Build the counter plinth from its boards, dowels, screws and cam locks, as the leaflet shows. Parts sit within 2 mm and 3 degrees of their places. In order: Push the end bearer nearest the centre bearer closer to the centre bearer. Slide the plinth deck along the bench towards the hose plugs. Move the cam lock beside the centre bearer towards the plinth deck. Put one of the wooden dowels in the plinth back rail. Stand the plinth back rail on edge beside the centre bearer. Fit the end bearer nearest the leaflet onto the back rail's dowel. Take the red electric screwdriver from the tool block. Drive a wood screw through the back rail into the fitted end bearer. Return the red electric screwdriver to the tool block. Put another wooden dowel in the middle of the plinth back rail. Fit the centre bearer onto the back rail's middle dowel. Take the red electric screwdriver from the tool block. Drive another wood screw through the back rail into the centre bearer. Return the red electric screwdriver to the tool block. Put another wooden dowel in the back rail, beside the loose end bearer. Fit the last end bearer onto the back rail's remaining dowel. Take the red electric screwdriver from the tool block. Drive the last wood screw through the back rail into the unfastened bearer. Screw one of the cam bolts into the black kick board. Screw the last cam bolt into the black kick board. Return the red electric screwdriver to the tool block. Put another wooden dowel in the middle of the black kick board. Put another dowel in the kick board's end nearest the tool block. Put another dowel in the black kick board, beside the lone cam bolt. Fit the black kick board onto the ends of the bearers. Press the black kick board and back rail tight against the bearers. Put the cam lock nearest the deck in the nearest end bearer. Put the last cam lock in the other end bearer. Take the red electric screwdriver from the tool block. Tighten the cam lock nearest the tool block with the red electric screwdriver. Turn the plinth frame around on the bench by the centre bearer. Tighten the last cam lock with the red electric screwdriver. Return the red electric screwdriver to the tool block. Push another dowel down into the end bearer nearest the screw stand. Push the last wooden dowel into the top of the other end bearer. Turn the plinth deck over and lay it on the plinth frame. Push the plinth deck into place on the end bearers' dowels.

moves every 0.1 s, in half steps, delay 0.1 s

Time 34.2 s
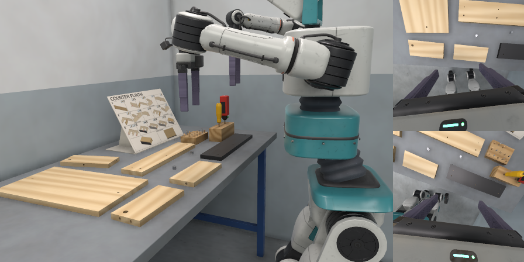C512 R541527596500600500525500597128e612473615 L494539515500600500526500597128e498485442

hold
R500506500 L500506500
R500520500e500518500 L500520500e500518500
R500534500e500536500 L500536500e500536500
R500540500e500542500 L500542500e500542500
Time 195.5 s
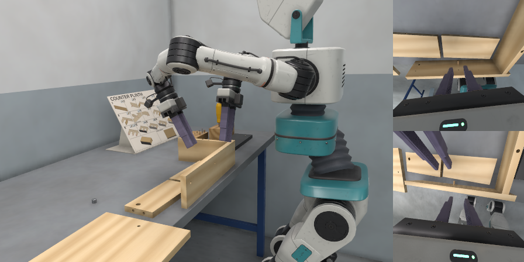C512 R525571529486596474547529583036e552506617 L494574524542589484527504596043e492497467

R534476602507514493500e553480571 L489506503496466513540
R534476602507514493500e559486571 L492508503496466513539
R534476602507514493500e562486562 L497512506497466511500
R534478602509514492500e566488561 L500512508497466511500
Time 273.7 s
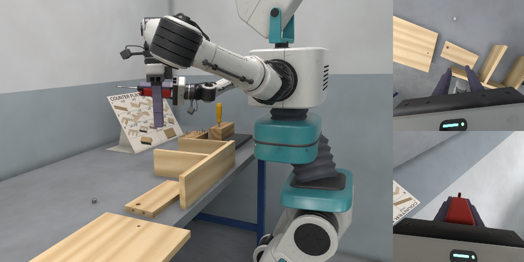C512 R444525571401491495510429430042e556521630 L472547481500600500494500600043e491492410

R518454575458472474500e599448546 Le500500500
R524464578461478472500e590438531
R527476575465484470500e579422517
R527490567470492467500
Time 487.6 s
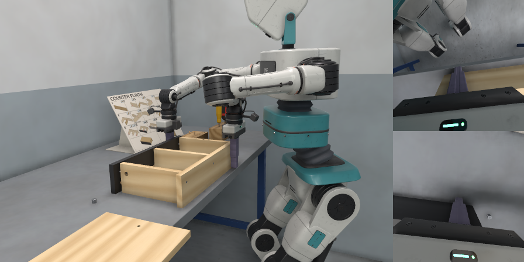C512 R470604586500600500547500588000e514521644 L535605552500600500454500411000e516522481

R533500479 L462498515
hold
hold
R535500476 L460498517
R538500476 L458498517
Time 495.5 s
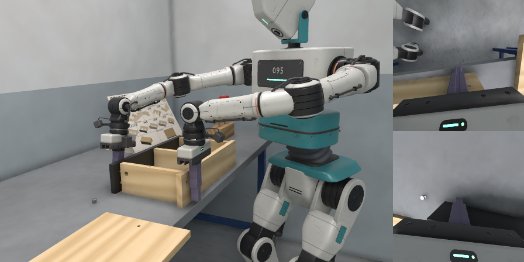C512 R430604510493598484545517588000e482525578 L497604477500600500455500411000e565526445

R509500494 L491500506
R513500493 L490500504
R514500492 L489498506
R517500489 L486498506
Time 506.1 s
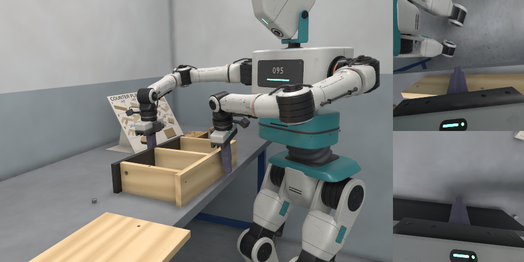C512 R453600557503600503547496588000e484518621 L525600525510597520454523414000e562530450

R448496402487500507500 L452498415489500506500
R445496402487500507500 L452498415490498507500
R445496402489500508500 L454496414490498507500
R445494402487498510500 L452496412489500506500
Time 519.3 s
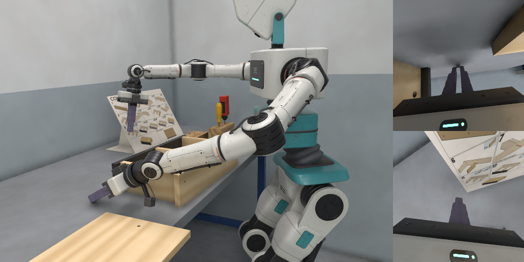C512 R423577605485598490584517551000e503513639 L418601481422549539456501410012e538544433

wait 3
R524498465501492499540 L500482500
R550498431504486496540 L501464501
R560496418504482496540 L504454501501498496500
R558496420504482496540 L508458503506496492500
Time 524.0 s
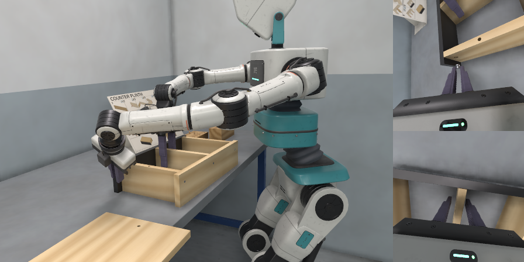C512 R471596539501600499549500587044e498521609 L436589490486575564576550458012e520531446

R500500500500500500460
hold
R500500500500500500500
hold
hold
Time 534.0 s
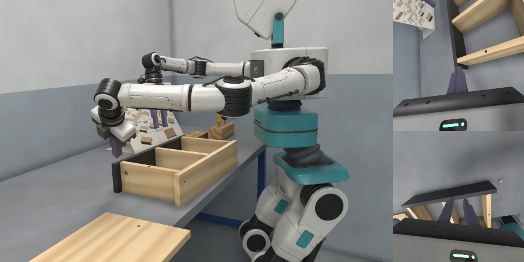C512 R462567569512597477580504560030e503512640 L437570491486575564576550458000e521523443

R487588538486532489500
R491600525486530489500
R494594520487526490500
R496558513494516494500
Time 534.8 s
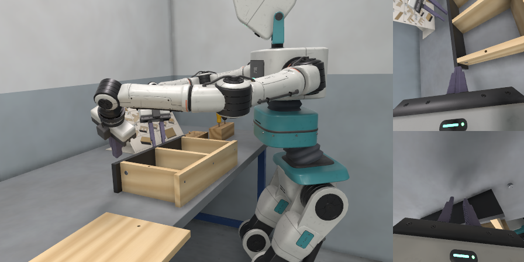C512 R458593580513590459595500532030e510527651 L437571491486575564576550458000e521523443

hold
B500500495
B500500482
L499500501 B500500465
R500500503 L499500504 B500500450
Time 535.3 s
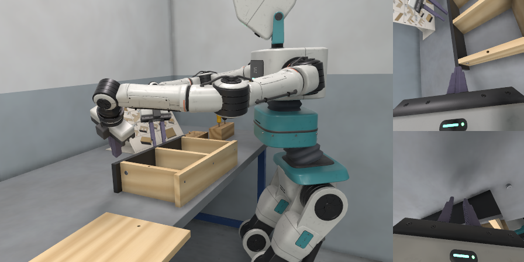C512 R459592583512590459595500530030e513527653 L436571494488575565575550456000e519523444

R501500504 B500500442
L500500503 B500500441
R500500500 B500500447
B500500460
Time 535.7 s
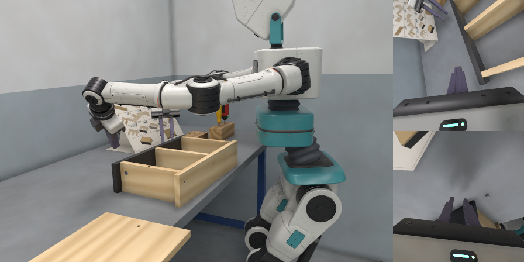C512 R467592605505590457599500513030e531527665 L428571521499575566566550444000e502523458

L500500497 B500500478
R499500496 L500500494 B495500494
B483500501
B467500502
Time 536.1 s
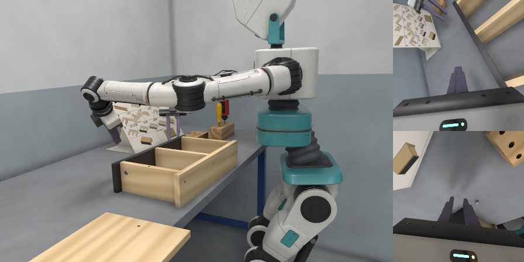C512 R471593614502590457600500505030e541527669 L427571534504576565562550439000e495523465

B456500500
B455500500
B462500500
B477500500
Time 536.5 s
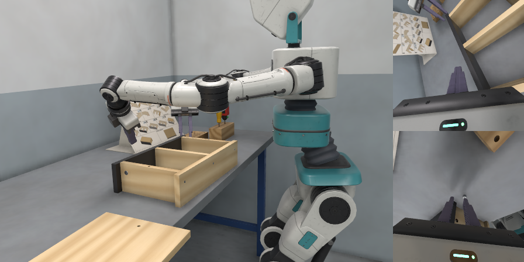C512 R488592610502590457600500506030e557527666 L444570530503575566562550439000e512523461

L497502500
hold
R497502500
hold
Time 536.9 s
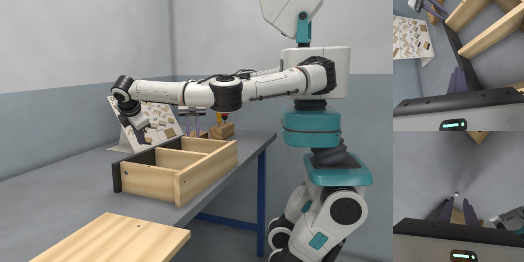C512 R494593609502590457600500506030e563527665 L449571529503575565562550439000e518523460

hold
hold
hold
hold
R490500476
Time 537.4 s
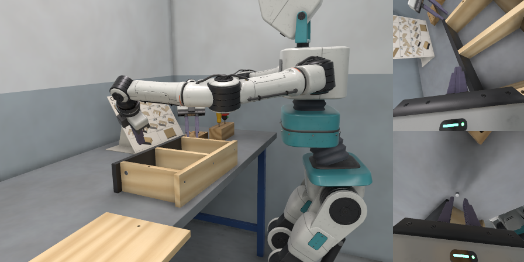C512 R493592609502590457600500506030e562527665 L449571529504575566562550439000e518523460

R483500455500498500500
R487500465
hold
hold
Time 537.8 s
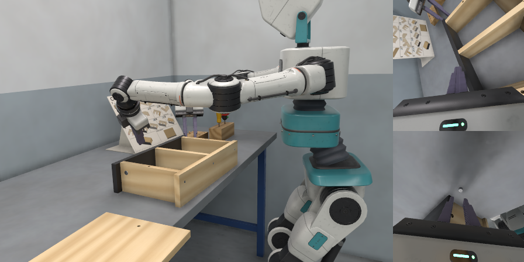C512 R491592602503590457600500507030e558528661 L449571529504575566562550439000e518523460

hold
R503520503
R507538504
R507538504
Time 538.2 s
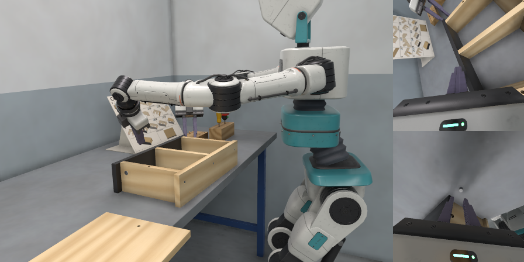C512 R491594603503590457600500507030e559528661 L449570529504575566562550439000e518523460

R504528501
R500522500
R500520500
R500512500
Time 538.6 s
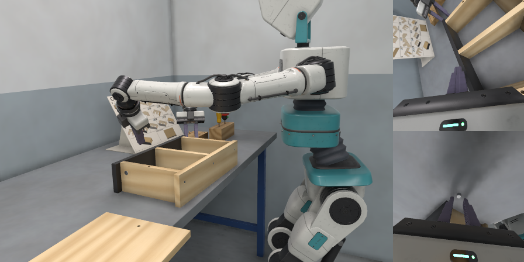C512 R492601603503590457600500507030e560531661 L449570529504575566562550439000e518523460

hold
hold
R500500500500500500470
hold
hold
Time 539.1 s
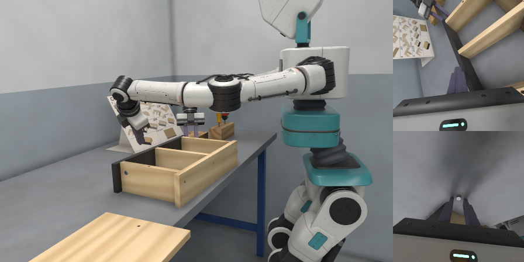C512 R492602603503590457600500507029e560532661 L449571529504575565562550439000e518523460

hold
hold
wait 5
R500484500 L513502501493512504540
R500466500 L524504504487524510540
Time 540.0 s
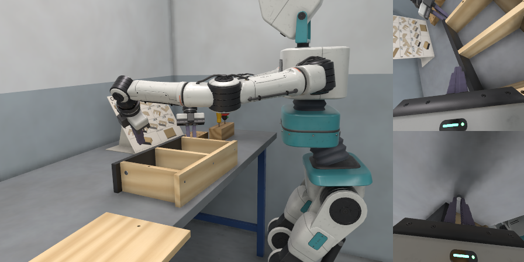C512 R493602603503590457600500507012e560532661 L449571529504576565561550438000e518523460

R503454503500496503500 L530504507486528511540
R508454506503492508500 L531504506484528513534
R510468507507480518500 L535506504480534514500
R511484509510468530500 L542506506477542517500
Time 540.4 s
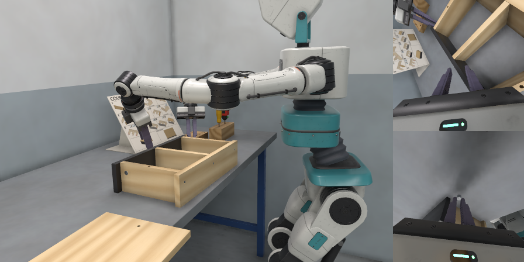C512 R493594604501591458599504510012e561528663 L455572530509582556544547424044e517521461

R511494511514460537500 L545508509476546518500
R516496513514458540500 L547508507473546518500
R517498511513458538500 L545506506473546518500
R517500511513458538500 L544506507476548518500
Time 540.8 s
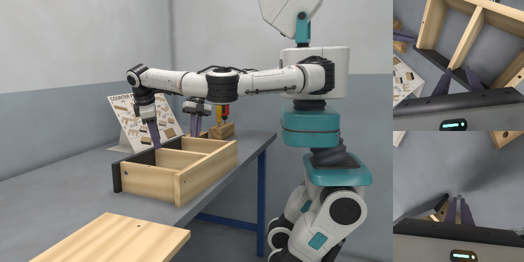C512 R496591606487593465589527538012e568527670 L465573531512593535510534407044e516518463

R516500510514456540500 L544506507476548518500
R513500507514456540500 L544504507473546518500
R511500506514458540500 L542502509473546518500
R508500503514458540500e548496523 L538504507477544517500
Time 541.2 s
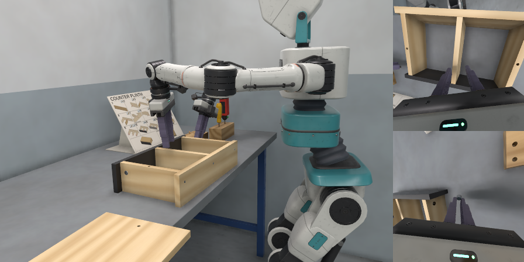C512 R499591608470590467560544567012e579527676 L474574533507599512471514405044e515514465

R504498499513458541500 L523504503486526511500
R501498496513458541500 L507502501494508503500
R500500494514458540500 L501500501
R497498492514458540500
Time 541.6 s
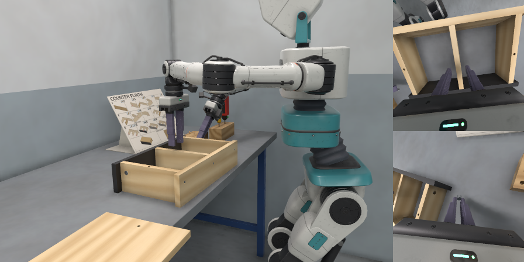C512 R500591608454581464520549585012e589527680 L480575534499600500451500413044e515512468

R496498487514458540500
R493500487513460538500
R493500487511464534500
R492500489508470528500
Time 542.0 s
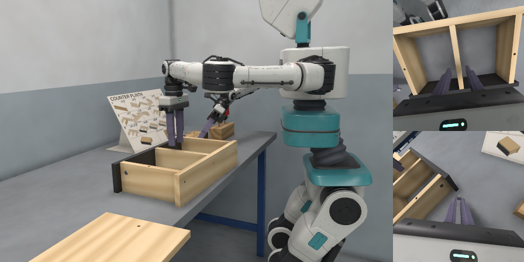C512 R499591606443568454474538589012e596528682 L480575534500600500452500413044e515512468

R493500487508474525500
R492500486510476524500
R493500490507482518500
R496500493504488510500
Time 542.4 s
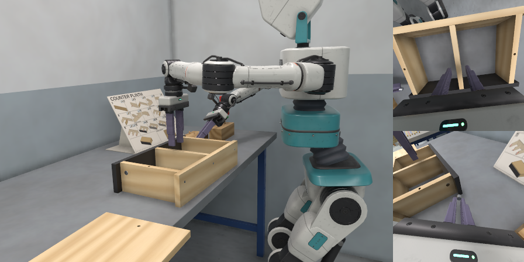C512 R498590603441561447453526584012e596529682 L480575534500600500452500412044e515512468

R497500489501490507500e483476500
R499500490501492507500e467446498
R497500492501492507500
R499500490501492507500
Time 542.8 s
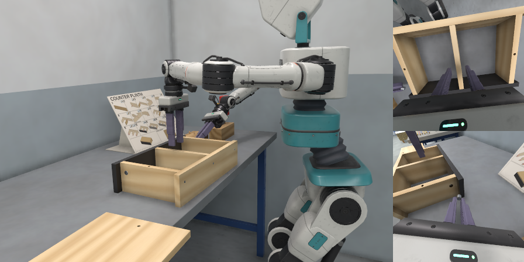C512 R497591601441557444444521580012e592524682 L480575534500600500452500412044e515512468

R497502500504492507500
R493500504508486514500
R492500494508476523500
R490502487511466528500e429430463
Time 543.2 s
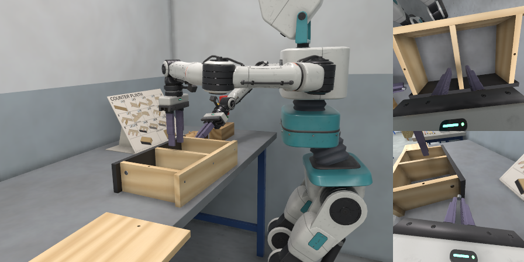C512 R496590600440554441437513577012e586514680 L480575534500600500452500412044e515512468

R490504482513460533500e466496483
R492506477514460537500e483530494
R493504479511462537500e487532496
R496502487507478521500e492520497
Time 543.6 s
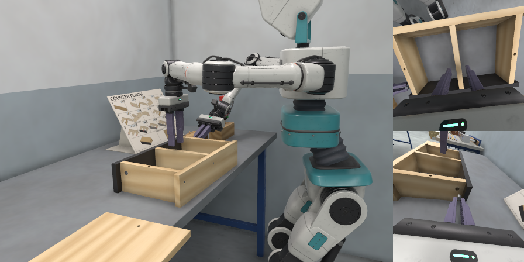C512 R494591596446546430418489556012e575508675 L480575534500600500452500412044e515512468

R499500496501494507500
hold
R501500501500500500500
R500500500
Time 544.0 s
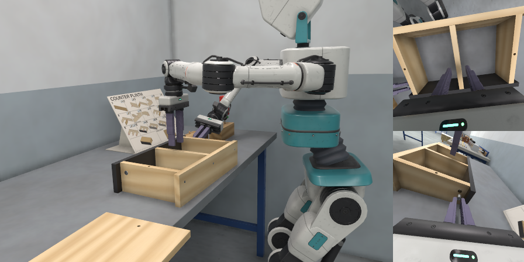C512 R493591594449542425414479547012e574511674 L480575534500600500452500412044e515512468

L500506500
L500528500
L500552500
L500560500
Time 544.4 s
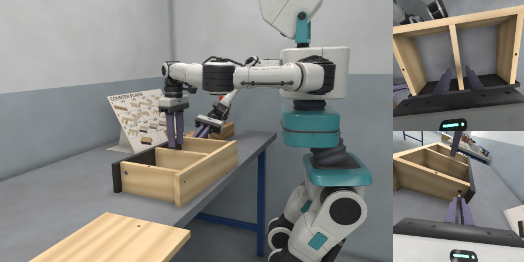C512 R493591594449543425414479547012e574511674 L480577534500600500452500412044e515513468

L500558500
L500552500
L500544500
L500536500
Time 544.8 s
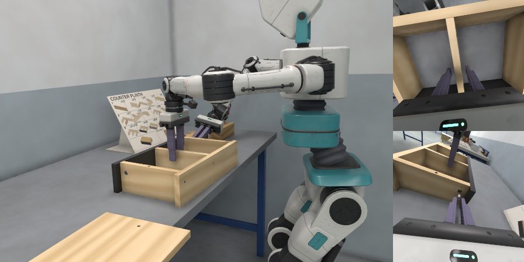C512 R493591594449543425414479547012e574511674 L480591534500600500452500412044e515520468

L500528500
L500514500
L500504500
L500500500500502500460
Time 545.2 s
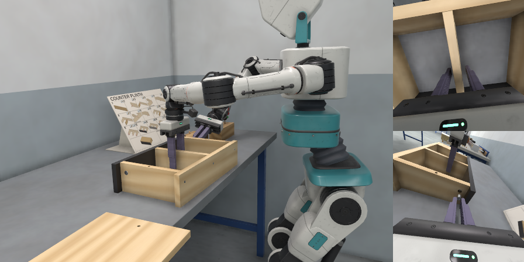C512 R493591594449543425414479547012e574511674 L480596534500600500452500412044e515522468

L500500500500502500460
L500500500500500500460
hold
hold
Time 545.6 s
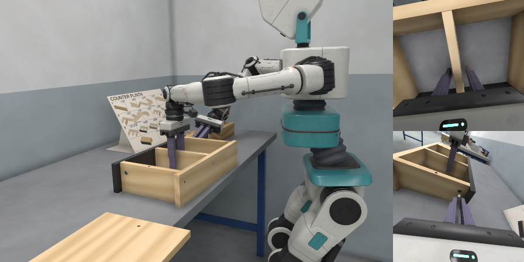C512 R493591594449543425414479547012e574511674 L480596534500600500451500413038e515522468

L500500500500500500473
hold
hold
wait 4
R492500486
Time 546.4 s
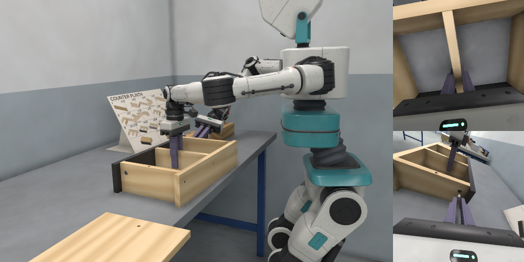C512 R493591594449543425414479547012e574511674 L480596534500600499451499413017e515522468

R485500473500498500500e489514494
R487500476e494516497
R492500486 Le501496496
hold
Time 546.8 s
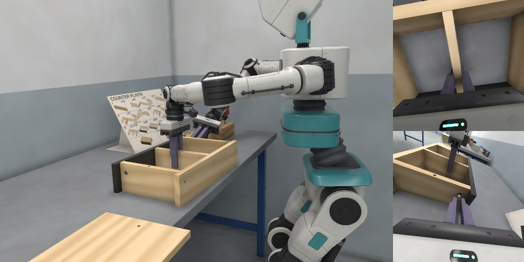C512 R491591590450543425414479546012e572513673 L480596534500600499451499413017e515522468

hold
hold
hold
R497500497
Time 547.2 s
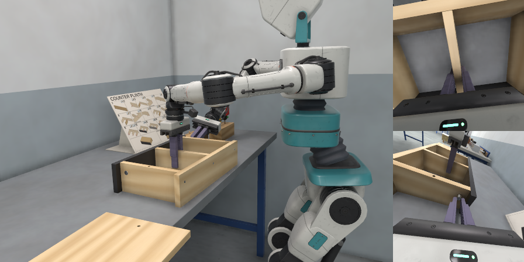C512 R491591589449543425414479546012e572513673 L480596534500600499451499413017e515521468

R497500494
R497500494
R497500494
R496500493 L501500501
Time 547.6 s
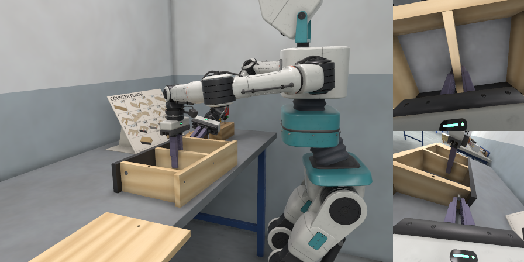C512 R490591588449543425414479546012e571514672 L480596534500600499451499413017e515521468

R496502493500500500500 L503500503
R496502493
R496502496500500500500
R496502496
